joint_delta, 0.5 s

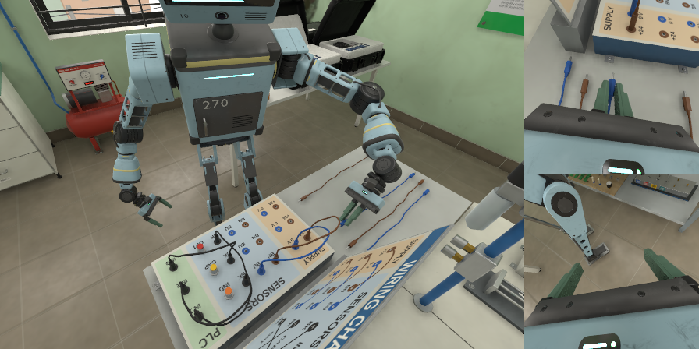R joints -6 31 -12 45 121 -53 34, 75 -374 481, 27 63 -73, 90 -44 -5, 110. L joints 89 52 -87 74 130 -46 101, 597 265 877, 27 -70 -66, -95 -29 -9, 12. Torso joints 455. Base. Camera 952 -153 1512, -69 24 -69, 31 95 3

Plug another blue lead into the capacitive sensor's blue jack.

R500500500501500500501500 L609556408793142624620489 B500500500
